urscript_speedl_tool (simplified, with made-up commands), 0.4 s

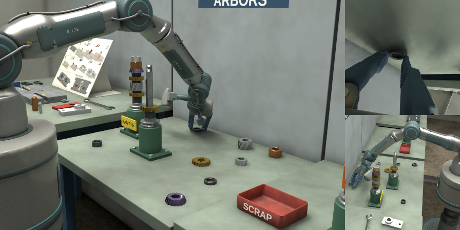R 81 450 1526, -5 77 64, -99 -10 3, 34. Base. Camera 473, 0 26 97, 100 0 0

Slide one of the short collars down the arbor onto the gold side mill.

speedl(in_tool([-0.038, 0.065, -0.164, -0.08, 0.12, -0.10]), a=5)
rq_move(255)
set_base([0.000, 0.000, 0.000])
